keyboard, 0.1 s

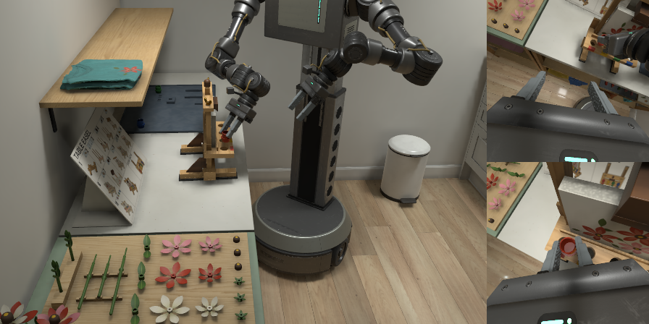R -56 779 1532, -54 74 -40, -62 -4 78, 28. L 185 660 1460, -61 78 -13, -22 -1 98, 82. Base. Camera 1734, 0 51 86, 100 -1 0

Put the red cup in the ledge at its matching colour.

R> a1 f3 s4 e1 x5
